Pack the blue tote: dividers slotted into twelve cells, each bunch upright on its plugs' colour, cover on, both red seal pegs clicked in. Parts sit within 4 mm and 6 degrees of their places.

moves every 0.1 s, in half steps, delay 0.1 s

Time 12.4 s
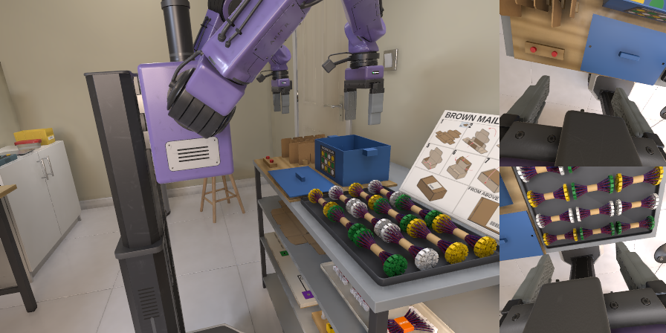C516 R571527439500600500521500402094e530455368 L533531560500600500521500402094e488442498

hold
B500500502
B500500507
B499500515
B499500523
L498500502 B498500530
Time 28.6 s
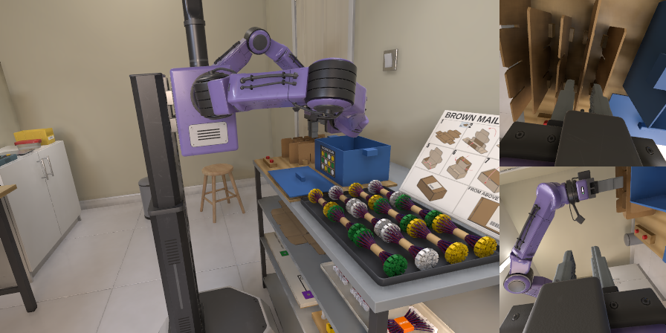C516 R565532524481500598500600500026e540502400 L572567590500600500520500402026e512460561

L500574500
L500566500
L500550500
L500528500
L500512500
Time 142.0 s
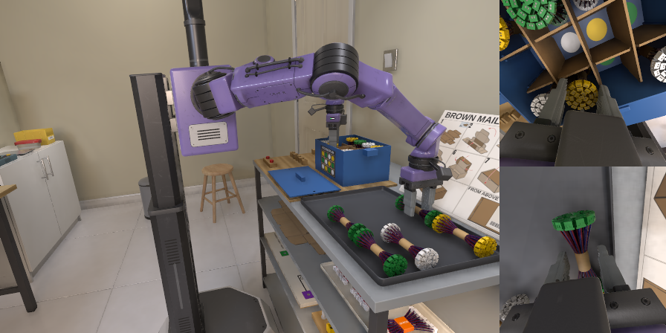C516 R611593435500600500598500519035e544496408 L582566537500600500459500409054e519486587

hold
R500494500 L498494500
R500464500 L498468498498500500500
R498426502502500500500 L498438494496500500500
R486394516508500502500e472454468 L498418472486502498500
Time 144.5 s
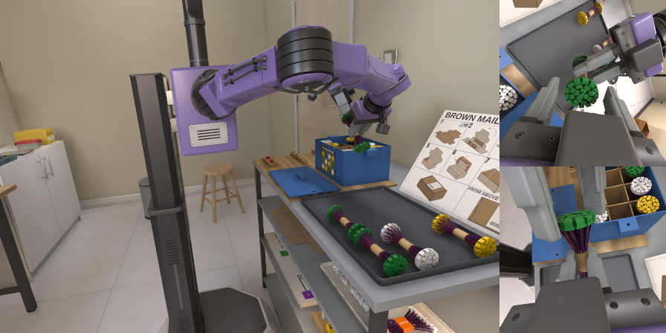C516 R581543477487571569598500518017e525490385 L580532485513571431447446435068e520489588

hold
hold
hold
hold
R500500500500500500527
hold
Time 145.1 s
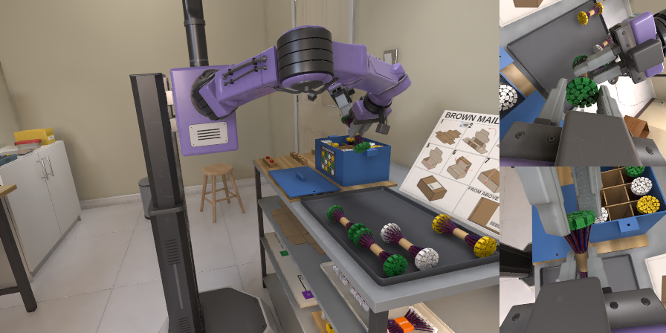C516 R580543477487571569598500519017e525490385 L580532485513571431447446435046e520489588

hold
hold
R500490484498500500500 L498500514
R500474456496500498500 L496500538502500500500
R491480428486500496500 L495500560510500502500
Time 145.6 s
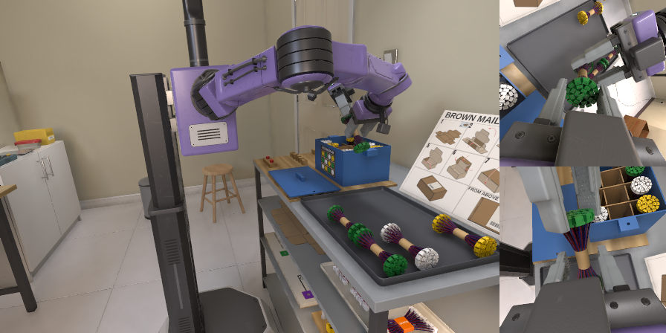C516 R581542476487571569598500519044e525490385 L580532485513571431447446435046e520489588

R473512408472500494500 L499498570524500504500
R457546402458500494500 L503498568534500508500
R451566398452500492500 L509500566540500508500
R449574398450498492500 L511500564542502510500e500464472
R449576400450498492500 L513498566544500510500e502468468
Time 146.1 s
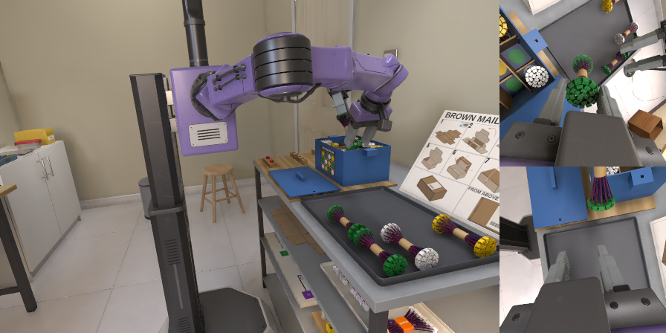C516 R574548456491586550598500518044e515493378 L580532500509584446449457425046e517484591

R447576400450498492500 L511498566544500510500
R447574400450500490500 L511496568544500508500
R447576400450500490500 L509496566544502508500
R449580402450500492500 L511494566542502508500
R457588418458500494500 L511496564540500508500
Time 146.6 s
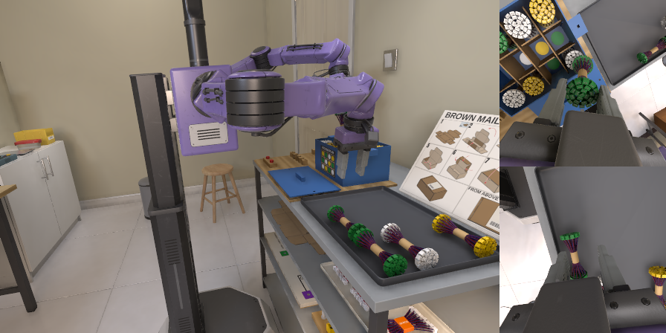C516 R563564435497599517598499519044e502505371 L583532514503597475451479415046e518477584

R471596444470500496500 L511496558538500508500
R484584470 L508496544530500506500
R492552486492498498500 L504496526
hold
hold
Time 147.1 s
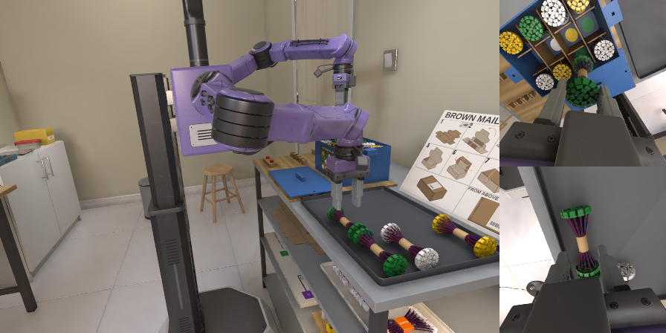C516 R558580425500600500598500519044e496511370 L584531524498600496451496413046e518473576

R498500502
hold
L500502498
L500518498
L500534500e508520506
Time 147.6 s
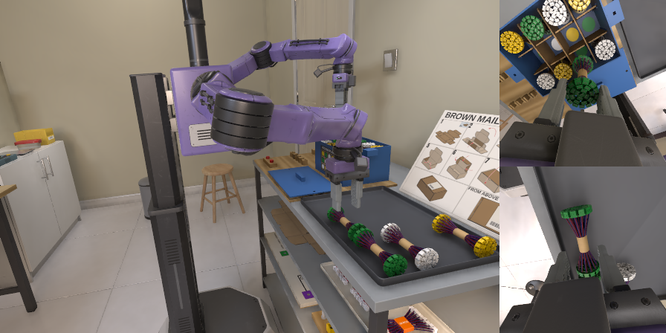C516 R558580425500600500598500520044e496512370 L584531524498600497451496413046e518473576

L500546500
L500550500
L500556500
R500502500 L498562500
R500510500 L498568500
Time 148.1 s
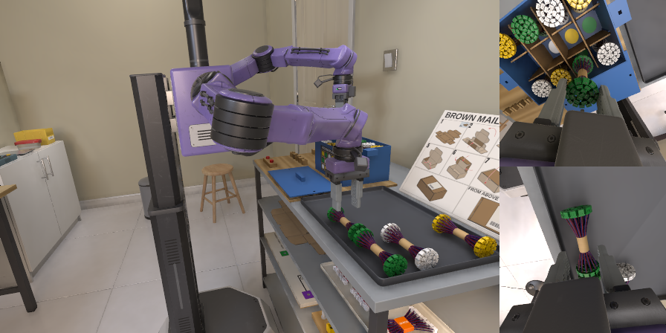C516 R558580425500600500598500519044e496512370 L584541524498600497451496413046e520477577

R500522500 L500568500e512534506
R500532500 L500568500
R500538500 L500566500
R500538500 L500564500
R500536500 L498564500
